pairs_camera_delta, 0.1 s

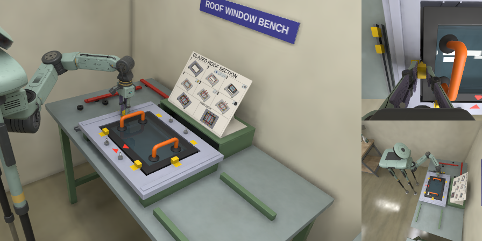R -275 -50 1573, -8 84 53, 63 46 -63, 19. Base. Camera 953, 8 -84 -53

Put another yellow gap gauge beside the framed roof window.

position x=-1 y=+0 z=+1 grip=-9 | base forward=+0 left=+0 turn_left=+0.0
